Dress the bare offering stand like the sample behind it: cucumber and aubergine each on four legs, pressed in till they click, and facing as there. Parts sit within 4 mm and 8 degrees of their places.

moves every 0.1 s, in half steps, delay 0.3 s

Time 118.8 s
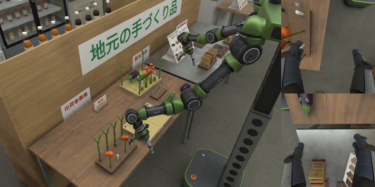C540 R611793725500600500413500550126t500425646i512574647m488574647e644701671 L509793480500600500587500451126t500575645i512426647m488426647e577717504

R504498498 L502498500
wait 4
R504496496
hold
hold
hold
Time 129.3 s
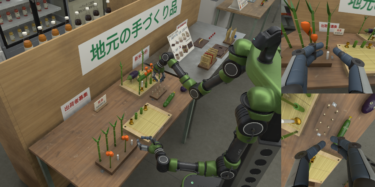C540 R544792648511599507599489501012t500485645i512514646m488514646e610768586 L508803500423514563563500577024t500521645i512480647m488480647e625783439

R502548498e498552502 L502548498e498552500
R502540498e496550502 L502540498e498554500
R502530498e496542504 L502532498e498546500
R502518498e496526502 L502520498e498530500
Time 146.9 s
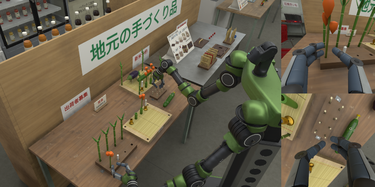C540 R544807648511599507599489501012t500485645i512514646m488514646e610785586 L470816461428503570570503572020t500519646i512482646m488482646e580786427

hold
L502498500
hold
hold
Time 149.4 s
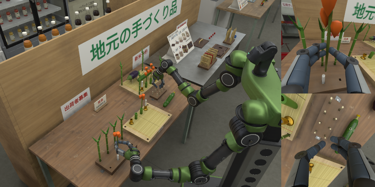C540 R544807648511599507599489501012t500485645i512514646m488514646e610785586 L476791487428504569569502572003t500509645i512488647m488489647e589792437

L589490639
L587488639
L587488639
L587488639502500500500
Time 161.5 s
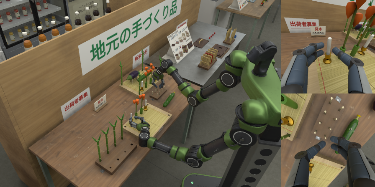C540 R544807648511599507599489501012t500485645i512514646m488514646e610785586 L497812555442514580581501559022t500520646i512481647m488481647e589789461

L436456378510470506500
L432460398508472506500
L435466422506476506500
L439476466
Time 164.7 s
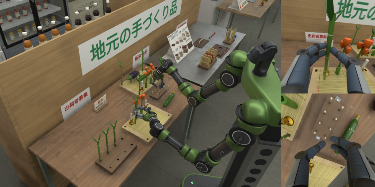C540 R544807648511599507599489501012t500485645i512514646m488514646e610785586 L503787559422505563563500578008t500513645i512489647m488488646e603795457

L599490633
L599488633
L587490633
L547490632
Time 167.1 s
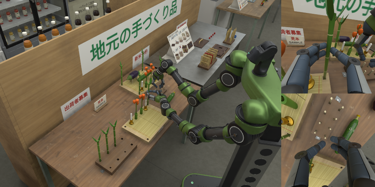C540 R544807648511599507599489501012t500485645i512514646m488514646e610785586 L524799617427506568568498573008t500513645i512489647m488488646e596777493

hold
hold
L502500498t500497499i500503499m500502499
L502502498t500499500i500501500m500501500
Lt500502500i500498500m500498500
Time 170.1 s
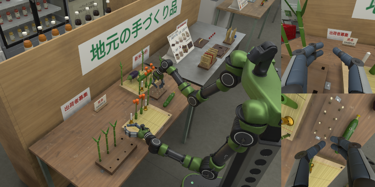C540 R544807648511599507599489501012t500485645i512514646m488514646e610785586 L484801522408505539539500592024t500521646i512480647m488480646e608798448

L452496500
L476498505500498500500
hold
hold
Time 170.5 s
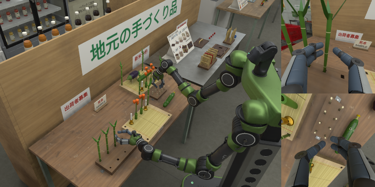C540 R544807648511599507599489501012t500485645i512514646m488514646e610785586 L471801509406505533533500594024t500521646i512480647m488480646e600796448

hold
hold
L502498498t500494500i500506500m500505500
L504498498
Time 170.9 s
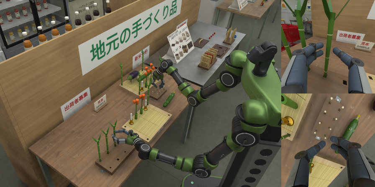C540 R544807648511599507599489501012t500485645i512514646m488514646e610785586 L467801510406505532532500595024t500521646i512480647m488480646e597795449

Lt500494500i500506500
Lt500494500i500506500m500505500
Lt500494500i500506500m500505500
Lt500494500i500506500m500505500
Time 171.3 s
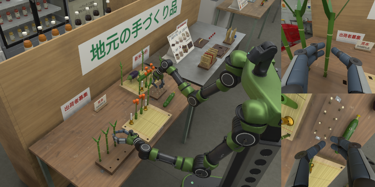C540 R544807648511599507599489501012t500485645i512514646m488514646e610785586 L467801510406505532532500595015t500516646i512484647m488484647e597795449

Lt500498499i500503499m500501500
L502494498t500495497i500505497m500503498
R502498498 L502474498t500492496i500507497m500505498
L502452502m500505498
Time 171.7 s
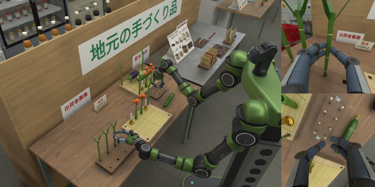C540 R544807648511599507599489501012t500485645i512514646m488514646e610785586 L468801510406505532532500595008t500513647i512488648m488487647e597795449

L509432522
L518428549
L529442585
L538460613
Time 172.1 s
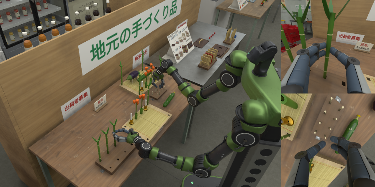C540 R544807648511599507599489501012t500485645i512514646m488514646e610785586 L468797510406505532532500595007t500512646i512488647m488487647e597795449

L543476631
L545480636
L545484632
L543486625
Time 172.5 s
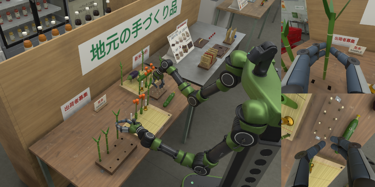C540 R544807648511599507599489501012t500485645i512514646m488514646e610785586 L472788525405505532532500595007t500512646i512488647m488487647e597794453

L536492603
L527498577500502500500
L518502545
hold
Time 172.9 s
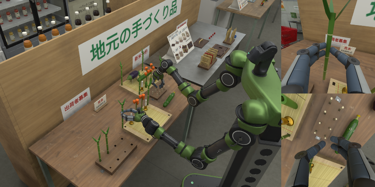C540 R544807648511599507599489501012t500485645i512514646m488514646e610785586 L479786547405505532532500595007t500512646i512488647m488487647e597792461

hold
hold
hold
L502522498502492498500
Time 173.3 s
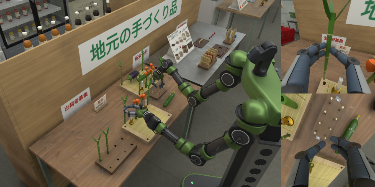C540 R544807648511599507599489501012t500485645i512514646m488514646e610785586 L482786555406505533533500594007t500512646i512488647m488487647e596791465

L502544500504486498500
L502554500
L502544500502492498500
L502534498
L502532498
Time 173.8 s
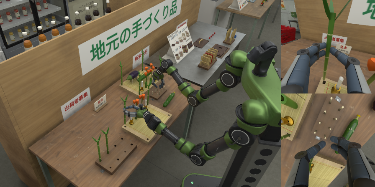C540 R544807648511599507599489501012t500485645i512514646m488514646e610785586 L482791556404506529528498596007t500512646i512488647m488487647e596791466

L502536498
L502536498
L502526498
hold
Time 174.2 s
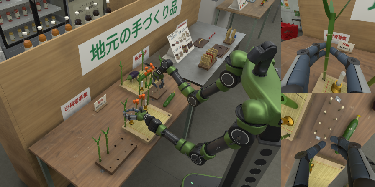C540 R544807648511599507599489501012t500485645i512514646m488514646e610785586 L482797556404506526526498596007t500512646i512488647m488487647e596791467

hold
hold
hold
R498522490500492500500 L502502498t500495498i500506497
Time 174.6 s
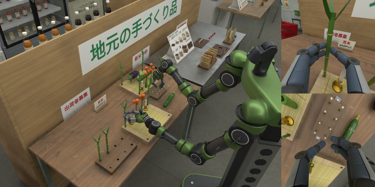C540 R544807648511599507599489501012t500485645i512514646m488514646e610785586 L482801556404506526526498596007t500512646i512488647m488487647e596790467

R495546484500486500500 Lt500498499i500502499m500502499
R495574480500482500500 L502504498t500501500i500499500m500499500
R497586480502482500500 Lt500502500i500498500m500498500
R497580486 Lt500503500i500497500m500497500
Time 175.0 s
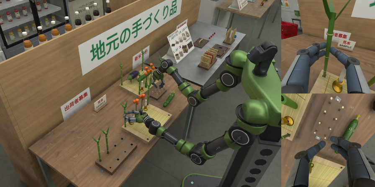C540 R544809648510599507599489503012t500485645i512514646m488514646e610786585 L482801556404506526526498596007t500512646i512488647m488487647e596790467

R500564490 L506498496t500504500i500496500m500496500
R502538496500498502500 L530496489t500507500i500493500m500494500
L557496482
L579496477m500497500
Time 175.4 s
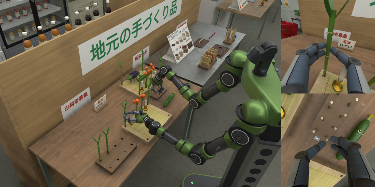C540 R543821645510599508599489512012t500485645i512514646m488514646e612788582 L482802556404506526526498596012t500514646i512486647m488485647e596790467

L583496477
L561496482i500500499
hold
hold
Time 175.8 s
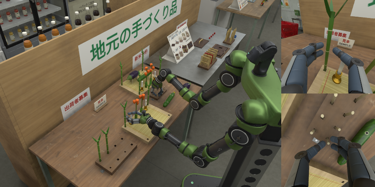C540 R543826645510599508599489512012t500485645i512514646m488514646e614789581 L489802554404507526526498596024t500521646i512480647m488480647e602793463

hold
hold
hold
R500494498t500504500i500495500m500495500
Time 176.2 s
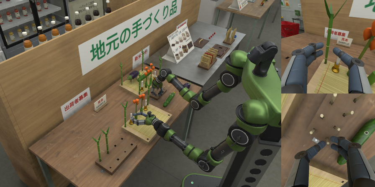C540 R543826645509599508599490512012t500485645i512514646m488514646e614789581 L496802551404507526526498596024t500521646i512480646m488480647e607796459

R500492498
Rt500504500i500495500m500495500
Rt500504500i500495500m500495500
Rt500504500i500495500m500495500
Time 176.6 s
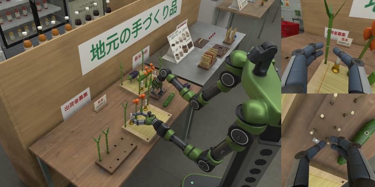C540 R543826645509599508599490512011t500485645i512513647m488513647e614789581 L496802552404506526526498596024t500521646i512480646m488480647e607796459

R502494498t500504500i500495500m500495500
R504476496t500501499i500498499m500499499
R510456492t500504498i500496498m500498499
R537446473t500507496i500494496m500497497
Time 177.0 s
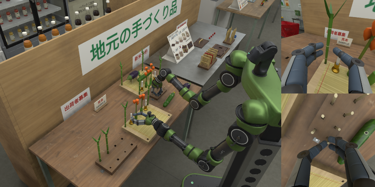C540 R543826645509599508599490512000t500490645i512508647m488507647e613789581 L496802552404506526526498596024t500521646i512480646m488480647e607796459

R566448454m500496498
R592458437t500507497i500493497m500496498
R596466433t500506498
R580484443
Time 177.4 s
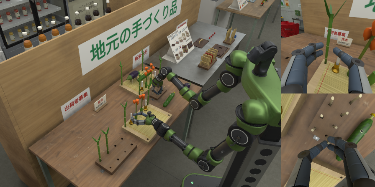C540 R544820644509599509599490512000t500492645i512507647m488504645e614789581 L496802552404506526526498596024t500521646i512480646m488480647e607796459

R557498460i500492497
R531506477
Rt500503499i500494498m500499500
Rt500501500i500496498m500501501
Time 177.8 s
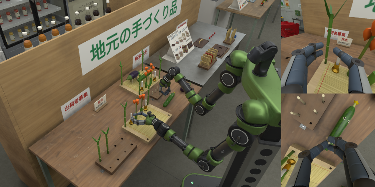C540 R559815633509599509599490512000t500493644i512507646m488503644e623795572 L496802551404506526526498596024t500521646i512480646m488480647e607796459

hold
hold
R494502490504500498500
R487508482506500496500
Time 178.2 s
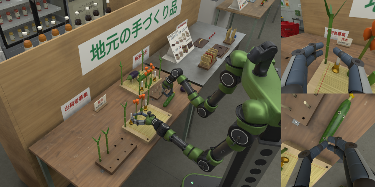C540 R563816631509599509599490512000t500493645i512507647m488503645e626796570 L496802552404506526526498596024t500521646i512480646m488480647e607796459

R485512481506500496500
R489510484 L502498498
R496510490502500500500
R500512494t500501499i500497499
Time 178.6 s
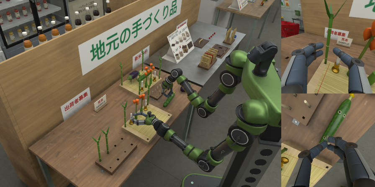C540 R562816630510599510599488512000t500492645i512507646m488504645e626796569 L496802552404506526526498596024t500521646i512480646m488480647e607796459

R502520498t500501500i500499500
R502524498t500499500i500501500m500501500
R502520498t500498500i500502500m500503500
Rt500496500i500503500m500504500
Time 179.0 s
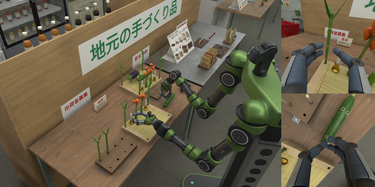C540 R560818628511599511598487512000t500492645i512507646m488504645e626797567 L496802552404506526526498596024t500521646i512480646m488480647e607796459

Rt500496500i500504500m500505500
Rm500505500
Rt500498500m500505501
Rm500504501
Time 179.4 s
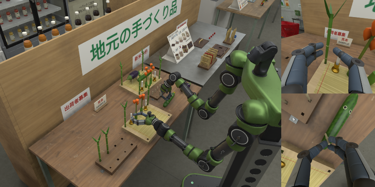C540 R560822628511599512598487512001t500490645i512509647m488506645e627797566 L496802552404506526526498596024t500521646i512480646m488480647e607796459

hold
hold
hold
hold
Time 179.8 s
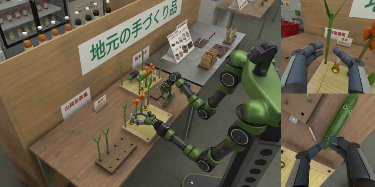C540 R560822628511599512598487512008t500487645i512512647m488511646e627797566 L496802552404506526526498596024t500521646i512480646m488480647e607796459

Rm500501500
hold
hold
R500478498
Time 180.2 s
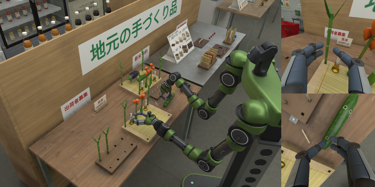C540 R560822628511599512598487512009t500486645i512513647m488512646e627797566 L496802552404506526526498596024t500521646i512480646m488480647e607796459

R498462498t500504500i500495500m500497500
R496462498m500496500
R496478498t500504500i500495500m500496500
Rt500505500i500494499m500496500
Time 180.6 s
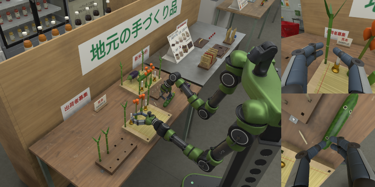C540 R560822628511599511598487512009t500486645i512513647m488513646e627797566 L496802552404506526526498596024t500521646i512480646m488480647e607796459

R500500498i500496500m500496500
R502502498t500504500i500497500m500496500
R502504498t500502499i500499499m500499499
R502506498t500507497i500494497m500495498
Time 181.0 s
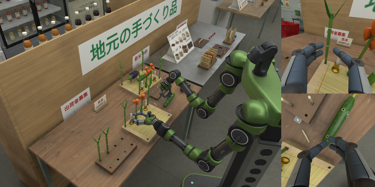C540 R559817628511599512598487512000t500491645i512507647m488509646e625796568 L496802552404506526526498596024t500521646i512480646m488480647e607796459

R502512498t500512494i500490495m500491496
R504518496t500515492i500488494m500489495
R506522494t500508496i500493497m500494498
R506518494t500501500i500498500m500500501
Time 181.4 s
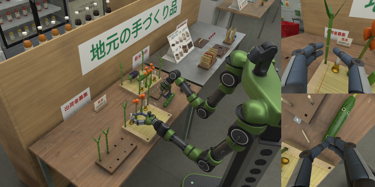C540 R559818628511599512598487512000t500495645i512504646m488506646e626796568 L496802552404506526526498596024t500521646i512480646m488480647e607796459

Rt500499500i500499500
Rm500501500
Rm500500499
R502498498
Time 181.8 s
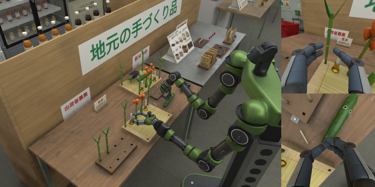C540 R560821628511599511598487512000t500497644i512503646m488504646e627797566 L496802552404506526526498596024t500521646i512480646m488480647e607796459

Rt500501500m500499500
Rt500501500i500499500m500500501
R502496498t500495501i500505501m500504501
Rt500491501i500509501m500508501
Rt500489501i500511500m500509500
Rm500507500
Rt500496500
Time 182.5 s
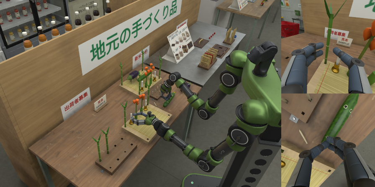C540 R560822628511599512598487512000t500493645i512505647m488507646e627797566 L496802552404506526526498596024t500521646i512480646m488480647e607796459

R502490498t500499500i500501500m500501500
R502478498t500501500
R502466498
R502462498
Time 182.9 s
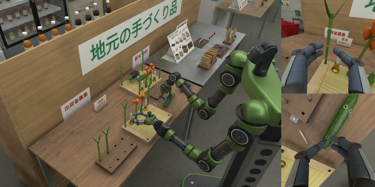C540 R560822628511599512598487512013t500484645i512515646m488514646e627797566 L496802552404506526526498596024t500521646i512480646m488480647e607796459

R502466498
hold
hold
hold
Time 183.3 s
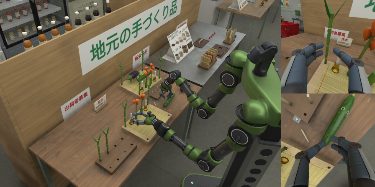C540 R560817628511599512598487512012t500485645i512514646m488514646e626797567 L496802552404506526526498596024t500521646i512480646m488480647e607796459

hold
Rt500497501i500503501m500503501
Rt500483505i500517505m500517505
Rt500464505i500537505m500537505
Rt500452501i500551500m500551500
Rt500456495i500541496m500541496
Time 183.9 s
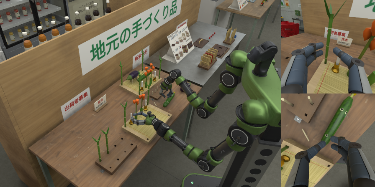C540 R560815628511599512598487512013t500485646i512515647m488515647e625796568 L496802552404506526526498596024t500521646i512480646m488480647e607796459

Rt500472494i500527494m500527494
Rm500513496
Ri500506498
hold
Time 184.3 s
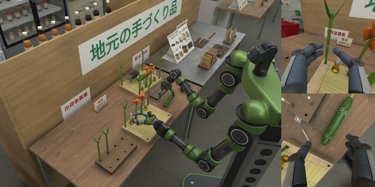C540 R560815628511599512598487512106t500438649i512561650m488561650e625796568 L496802552404506526526498596024t500521646i512480646m488480647e607796459

R498500498500500502500t500509500i500492500m500491500
R494502498498502504500t500512500i500488500m500488500
R490506496496502506500t500512500i500489500m500489500
R490508496494502506500t500511499i500489499m500490499
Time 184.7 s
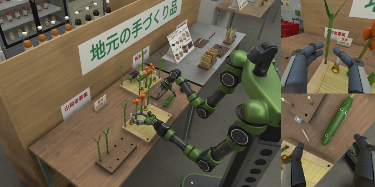C540 R560815628511599512598488512126t500427646i512572647m488572647e625796568 L496802552404506526526498596024t500521646i512480646m488480647e607796459

R488508496494502506500t500511500i500489500m500489500
R488508498494502506500t500512500i500489500m500489500
R488508498494502506500t500512500i500488500m500488500
R488508496494502508500t500512495i500488496m500488496
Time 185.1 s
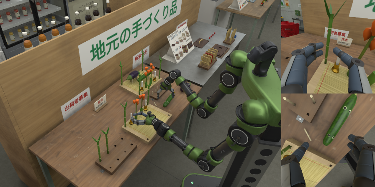C540 R558816627508599509599491511099t500441645i512558647m488558647e625796568 L496802552404506526526498596024t500521646i512480646m488480647e607796459

R488508496494502508500t500512490i500488491m500488492
R488508496494502508500t500513485i500487485m500487485
R488508496t500512488i500489487m500489487
R488508496496500506500t500511493i500490493m500490492
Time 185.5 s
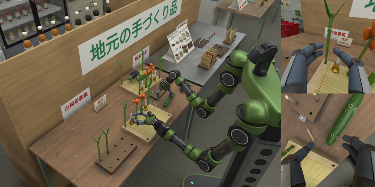C540 R555818627504600505599495510065t500458641i512540643m488541643e625796569 L496802552404506526526498596024t500521646i512480646m488480647e607796459

R486510497496500504500t500510497i500490497m500490497
R488510496496502506500t500511499i500488499m500488499
R488508496496502504500t500503499i500498499m500498499
R488508496496502504500t500502500i500498500m500498500
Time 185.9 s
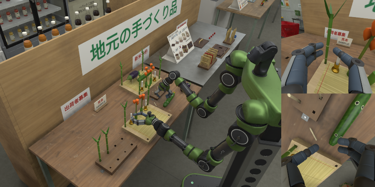C540 R553820627501600503599499510041t500471630i512529631m488529631e625796569 L496802552404506526526498596024t500521646i512480646m488480647e607796459

R488508496496500504500t500502500i500499500m500499500
R486508497t500507498i500495499m500494499
R486506497498500504500t500501500i500499500m500499500
R486508495t500504498i500497499m500497499
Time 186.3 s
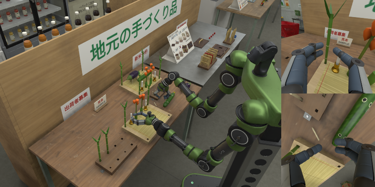C540 R551822627499600500600501509028t500477629i512523630m488523630e625796569 L496802552404506526526498596024t500521646i512480646m488480647e607796459

R488508494t500499501i500499500m500499500
R488508494t500502500i500498500m500498500
R488506496t500505498i500496499m500496499
R486508497t500499501i500500501m500500501
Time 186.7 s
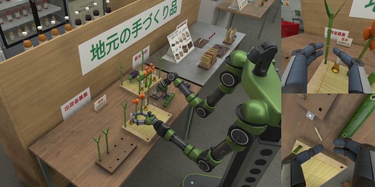C540 R548823626497600499600503509021t500482628i512519630m488519630e624796569 L496802552404506526526498596024t500521646i512480646m488480647e607796459

R486508497
R486508495500500502500
R486506495
R486506495
